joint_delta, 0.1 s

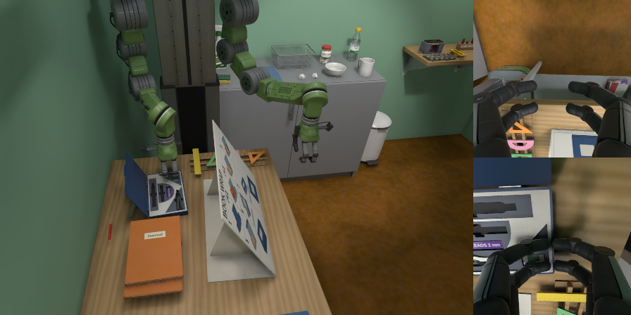R joints -16 -29 55 78 132 132 -36, 400 -107 874, 0 0 -100, -100 -6 0, 2, tips 18 -10 130, 18 8 130, -18 9 131, -18 -10 131. L joints 27 -14 66 57 126 140 -82, 451 388 941, 0 -1 -100, 100 0 0, 42, tips 18 29 131, 18 -29 131, -18 -29 131, -18 29 130. Torso joints 780. Base. Camera 1358 -29 1703, -77 14 -63, 16 99 2

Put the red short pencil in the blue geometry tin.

R500445506548500501501498t500506496i500489493m500488493r500513492 L500499501501500500500501t500500500i500500500m500500500r500500501 B500500500
